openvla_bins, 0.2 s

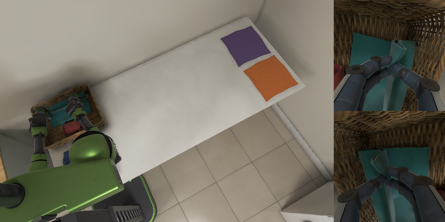R -594 -65 1621, -9 8 99, 39 92 -3, 0, tips 0 -11 145, 12 3 146, -12 3 146. L -789 24 1593, -11 8 99, -45 -89 3, 0, tips 0 10 145, 12 -3 146, -12 -4 146. Base. Camera 1560, -3 -36 -93

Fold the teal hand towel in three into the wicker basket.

131 136 132 127 128 128 0 128 128 128 128 128 128 128 128 128 131 136 131 127 129 128 0 128 128 128 128 128 128 128 128 128 128 128 128
